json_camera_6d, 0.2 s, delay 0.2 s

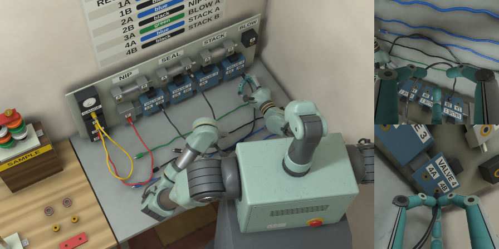R 234 -185 2070, -46 -74 49, 79 -59 -14, 5, tips 0 -10 133, 9 5 133, -10 6 133. L 79 50 1864, 9 12 99, -36 93 -8, 41, tips 0 29 132, 25 -14 133, -25 -14 133. Base. Camera 1761, -1 -51 -86
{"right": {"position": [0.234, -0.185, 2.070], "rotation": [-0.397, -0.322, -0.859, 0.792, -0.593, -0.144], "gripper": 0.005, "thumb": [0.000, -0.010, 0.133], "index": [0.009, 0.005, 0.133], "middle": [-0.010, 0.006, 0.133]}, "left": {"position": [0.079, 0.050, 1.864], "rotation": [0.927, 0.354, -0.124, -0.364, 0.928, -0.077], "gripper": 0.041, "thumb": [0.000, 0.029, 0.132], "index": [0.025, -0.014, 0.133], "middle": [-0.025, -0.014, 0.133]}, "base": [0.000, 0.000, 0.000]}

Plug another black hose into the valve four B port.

{"right": {"position": [0.234, -0.185, 2.070], "rotation": [-0.397, -0.325, -0.858, 0.792, -0.593, -0.143], "gripper": 0.000, "thumb": [0.000, 0.002, 0.123], "index": [-0.006, -0.004, 0.120], "middle": [0.007, -0.004, 0.119]}, "left": {"position": [0.005, 0.106, 1.876], "rotation": [0.997, 0.065, -0.050, -0.077, 0.948, -0.310], "gripper": 0.041, "thumb": [0.000, 0.029, 0.133], "index": [0.025, -0.014, 0.133], "middle": [-0.025, -0.014, 0.132]}, "base": [0.000, 0.000, 0.000]}
